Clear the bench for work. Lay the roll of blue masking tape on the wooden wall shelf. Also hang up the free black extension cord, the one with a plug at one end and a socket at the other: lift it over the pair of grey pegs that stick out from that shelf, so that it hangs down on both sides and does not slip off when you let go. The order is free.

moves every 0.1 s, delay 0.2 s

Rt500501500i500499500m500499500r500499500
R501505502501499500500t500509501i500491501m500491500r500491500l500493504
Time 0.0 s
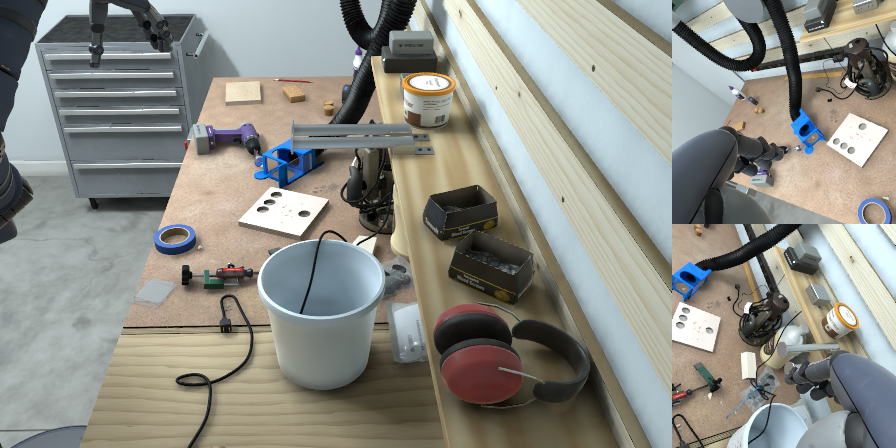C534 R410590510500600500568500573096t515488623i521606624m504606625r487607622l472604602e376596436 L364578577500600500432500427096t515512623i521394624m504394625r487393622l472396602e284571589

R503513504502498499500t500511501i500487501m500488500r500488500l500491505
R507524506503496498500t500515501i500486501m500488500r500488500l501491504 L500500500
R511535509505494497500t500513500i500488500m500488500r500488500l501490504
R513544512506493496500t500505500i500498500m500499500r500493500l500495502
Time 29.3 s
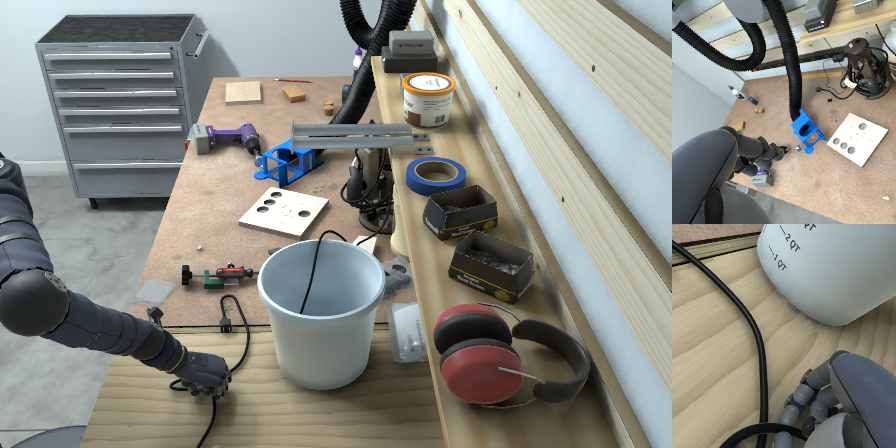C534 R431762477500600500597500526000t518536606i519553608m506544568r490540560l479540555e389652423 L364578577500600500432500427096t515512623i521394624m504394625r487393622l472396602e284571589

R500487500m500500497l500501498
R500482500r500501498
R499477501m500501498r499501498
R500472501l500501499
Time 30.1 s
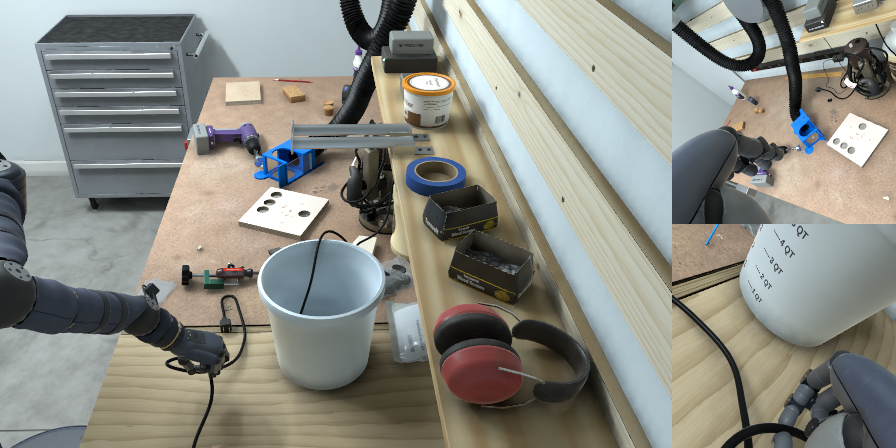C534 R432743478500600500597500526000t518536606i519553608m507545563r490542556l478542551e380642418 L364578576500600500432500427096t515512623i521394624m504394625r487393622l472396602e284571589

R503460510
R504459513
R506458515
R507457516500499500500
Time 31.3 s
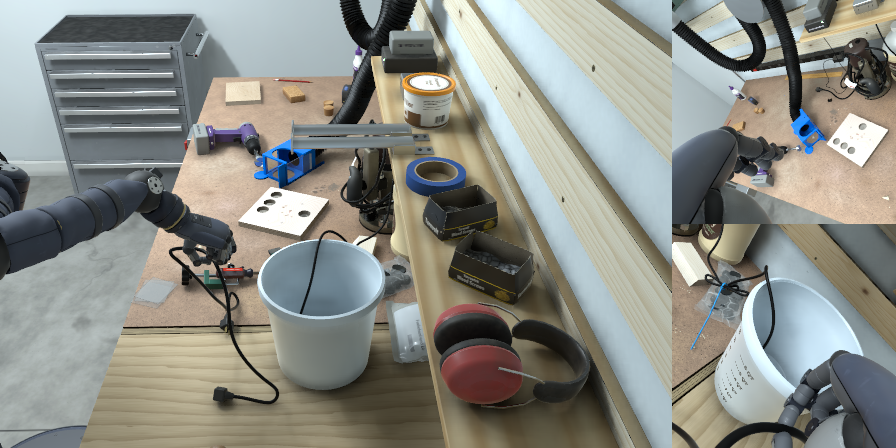C534 R438687498500600500596500528000t518536606i519553608m507545563r490543556l478542551e378628419 L363578577500600500432500427096t515512623i521394624m504394625r487393622l472396602e284571589

R503460520500499500500e526514511
R502460520
R501460520
R501461521
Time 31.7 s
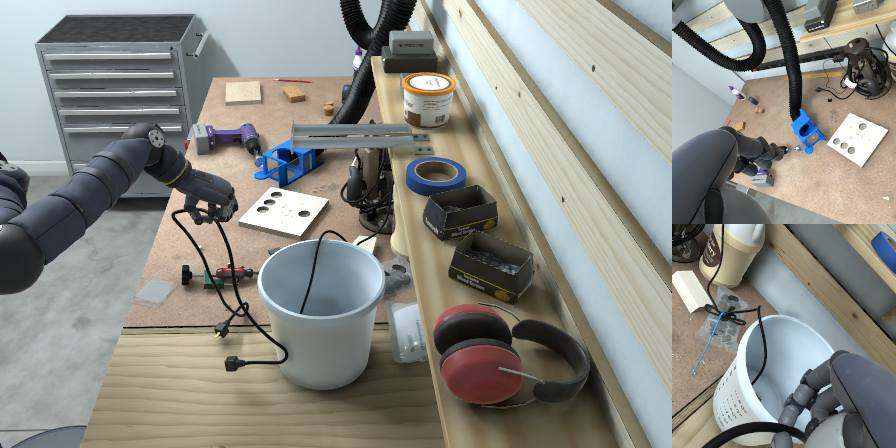C534 R439669507500600500596500529000t518536606i519553608m507545563r490543556l478542551e389634424 L363578577500600500432500427096t515512623i521394624m504394625r487393622l472396602e284571589

R501462522
R501462521
R500466519e547531555
R500474516499499500500e530510541 Le500501500
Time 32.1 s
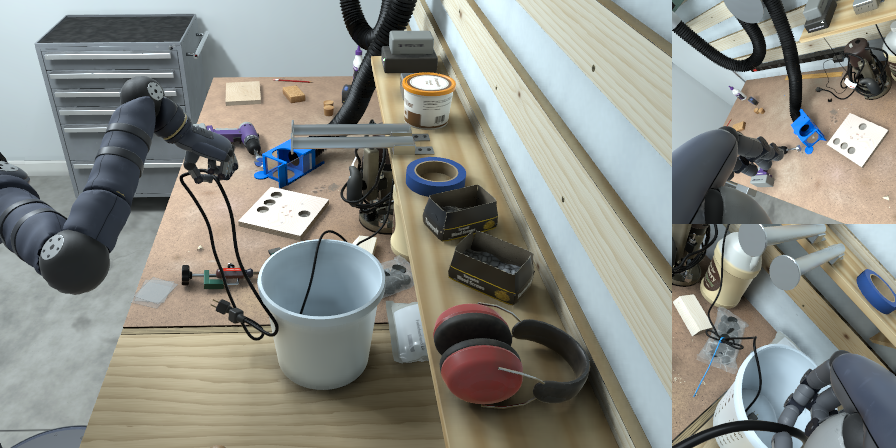C534 R439652516500600501596500529000t518536606i519553608m507545563r490543556l478542551e409646440 L363578576500600500432500427096t515512623i521394624m504394625r487393622l472396602e284571589

R499478513e514490523 Le502502499
R498478510e507482514
R499477511e504476511
R500476513e503474510
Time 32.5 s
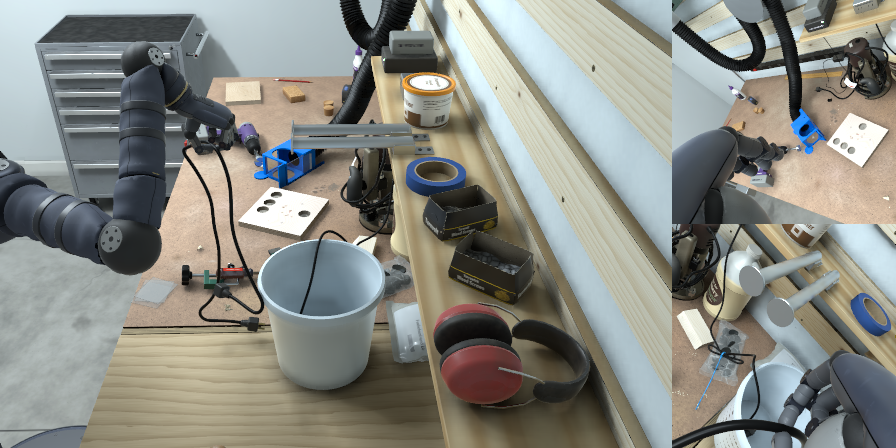C534 R439642522500600500596500529000t518536606i519553608m507545563r490543556l478542551e417645453 L364578577500600500432500427096t515512623i521394624m504394625r487393622l472396602e284571589

R500472514e502471512
R500469517e502469515
R500466519e501467518
R499467518e500470518
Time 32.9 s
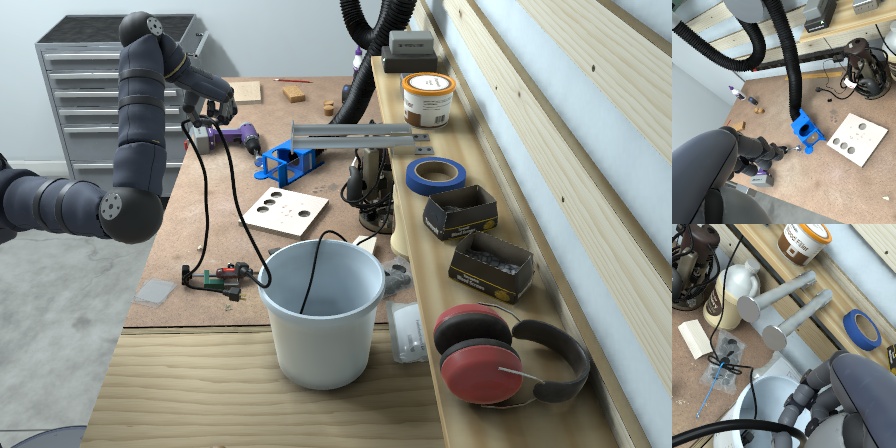C534 R439628530499600500596501529000t518536606i519553608m507545563r490543556l478542551e418632459 L364578577500600500432500427096t515512623i521394624m504394625r487393622l472396602e284571589

R498470515e498473516
R499475512e498478514
R500479510500499499500e498482512
R500485508e498487509
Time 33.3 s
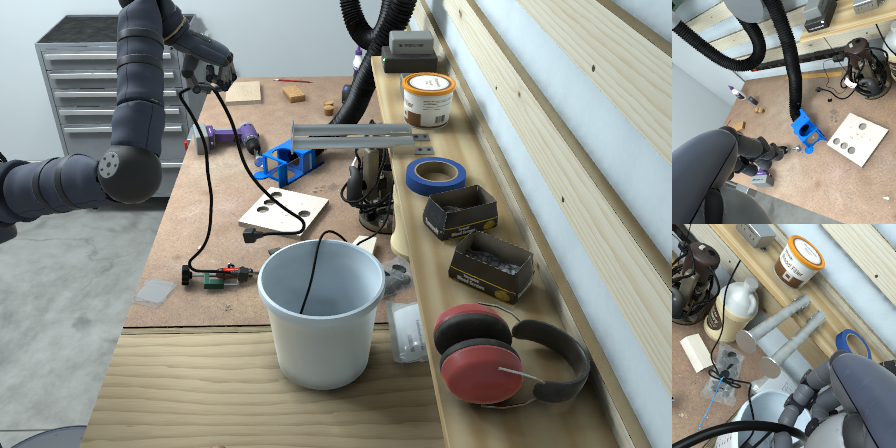C534 R439617535499600500596501529000t518536606i519553608m507545563r490543556l478542551e418620466 L363578577500600500432500427096t515512623i521394624m504394625r487393622l472396602e284571589

R500489506e498491507
R500493504e499495504
hold
hold
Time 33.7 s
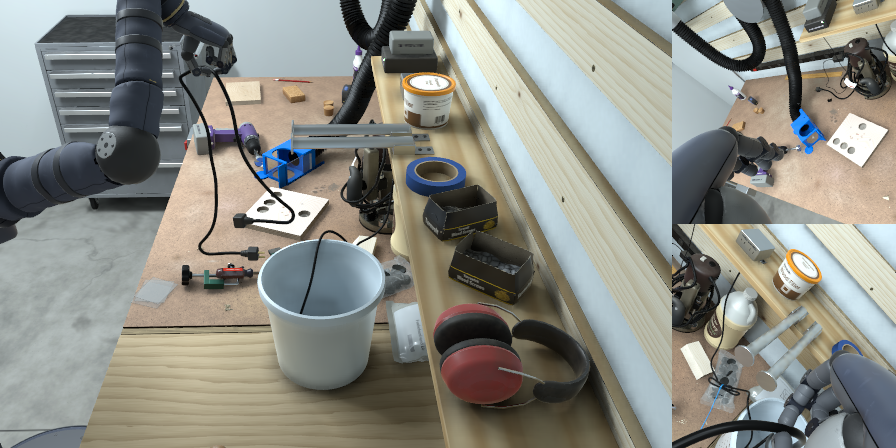C534 R439612538500600500595500530000t518536606i519553608m507545563r490543556l478542551e417616470 L364578577500600500432500427096t515512623i521394624m504394625r487393622l472396602e284571589

hold
hold
hold
hold
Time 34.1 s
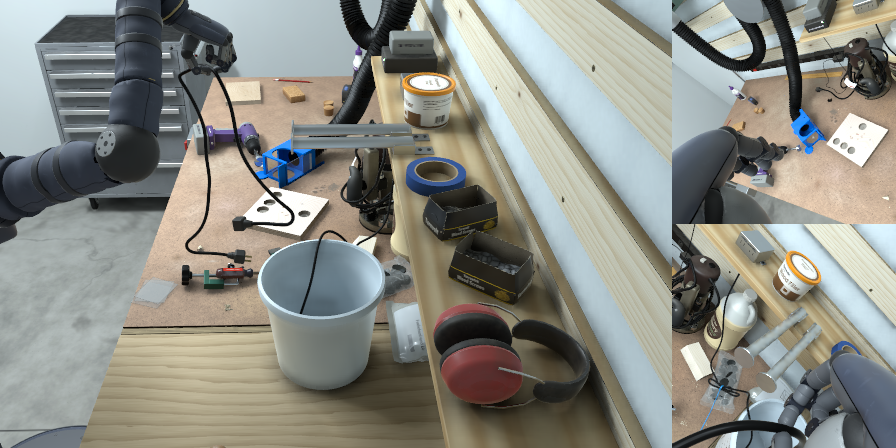C534 R439612538500600500595500530000t518536606i519553608m507545563r490543556l478542551e417616470 L364578577500600500432500427096t515512623i521394624m504394625r487393622l472396602e284571589

hold
hold
hold
hold
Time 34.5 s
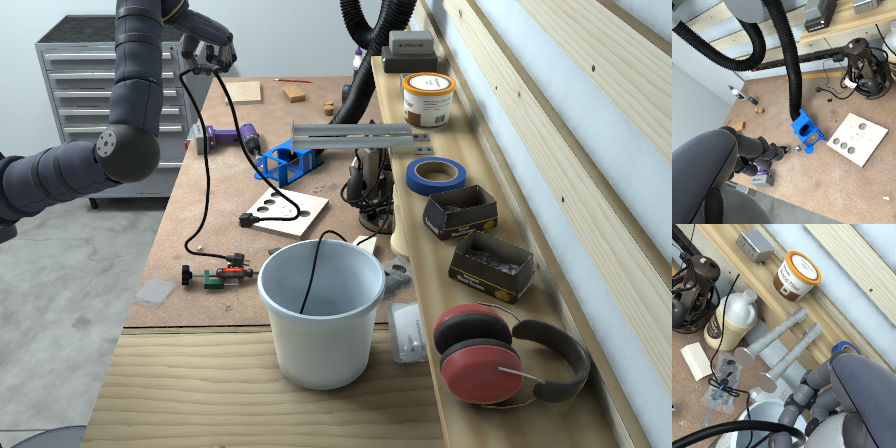C534 R439612538500600500595500530000t518536606i519553608m507545563r490543556l478542551e417616470 L364578577500600500432500427096t515512623i521394624m504394625r487393622l472396602e284571589

hold
hold
hold
hold
